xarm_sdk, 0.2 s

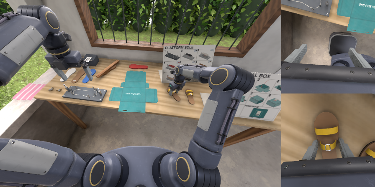R 561 -268 15, 0 0 -100, 41 -91 0, 53. L 402 292 319, 0 0 -100, 0 -100 0, 110. Base. Head 0 51. Camera 49 0 634, 63 0 -77, 0 -100 0
right.set_servo_cartesian([560.6, -268.0, 15.3, -179.8, 0.1, 24.2])
right.set_gripper_position(412)
left.set_servo_cartesian([401.9, 291.5, 319.4, 180.0, 0.1, 0.0])
left.set_gripper_position(850)
base.move(0.0, 0.0, 0.0)
head.move(-0.2, 50.6)

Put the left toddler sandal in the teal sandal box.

right.set_servo_cartesian([560.4, -261.0, 52.5, -180.0, -0.3, 25.7])
right.set_gripper_position(336)
left.set_servo_cartesian([414.3, 287.7, 305.8, 178.6, 1.8, 7.5])
left.set_gripper_position(695)
base.move(0.0, -0.3, 0.0)
head.move(-0.4, 50.6)
